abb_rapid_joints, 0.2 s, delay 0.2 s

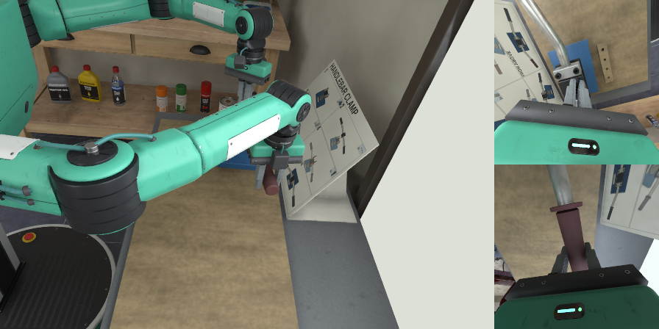R joints 99 19 -98 65 -80 89 127, 730 -112 147, -1 -1 -100, 99 16 -1, 32. L joints 97 31 -86 81 97 -94 -69, 679 152 190, 0 -8 -100, -87 49 -4, 5. Torso joints 564. Base. Camera 588 -689 699, 11 75 -65, 99 -4 13
T_ROB_R: MoveAbsJ [99.4,18.8,-98.4,65.3,-80.1,89.4,126.6], vmax, fine, tool0;
T_ROB_R: g_MoveTo 31.6;
T_ROB_L: MoveAbsJ [96.8,31.0,-86.0,80.8,97.4,-94.2,-69.0], vmax, fine, tool0;
T_ROB_L: g_MoveTo 4.9;
Set_torso [563.7];
Set_base [0.0,0.0,0.0];

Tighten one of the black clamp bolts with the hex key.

T_ROB_R: MoveAbsJ [99.5,18.9,-98.4,65.5,-80.2,89.4,127.0], vmax, fine, tool0;
T_ROB_R: g_MoveTo 0.4;
T_ROB_L: MoveAbsJ [96.1,33.8,-84.9,84.4,98.0,-97.4,-85.1], vmax, fine, tool0;
T_ROB_L: g_MoveTo 0.0;
